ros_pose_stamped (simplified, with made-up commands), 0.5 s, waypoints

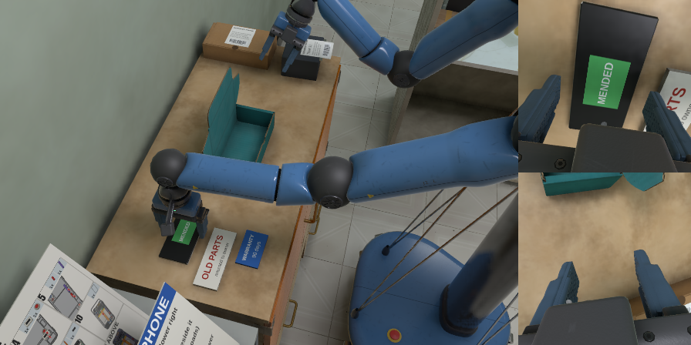R 617 -216 138, 35 32 -88, 93 -3 36, 60. L 704 289 37, 0 0 -100, -100 0 0, 88. Base. Camera 379 818 1040, 16 -58 -80, -96 -27 1
right_pose: {position: {x: 0.6173, y: -0.2164, z: 0.1385}, orientation: {x: 0.676, y: 0.695, z: 0.245, w: 0.012}}
right_gripper: {position: 0.0602}
left_pose: {position: {x: 0.7043, y: 0.2887, z: 0.0375}, orientation: {x: 0.707, y: -0.707, z: -0.001, w: 0.000}}
left_gripper: {position: 0.0882}
base: {forward: 0.0000, left: 0.0000, turn_left: 0.000}

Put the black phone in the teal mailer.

right_pose: {position: {x: 0.6175, y: -0.2164, z: 0.1350}, orientation: {x: 0.676, y: 0.695, z: 0.245, w: 0.012}}
left_pose: {position: {x: 0.7044, y: 0.2887, z: 0.0332}, orientation: {x: 0.707, y: -0.707, z: -0.001, w: 0.001}}
base: {forward: 0.0002, left: 0.0000, turn_left: 0.000}
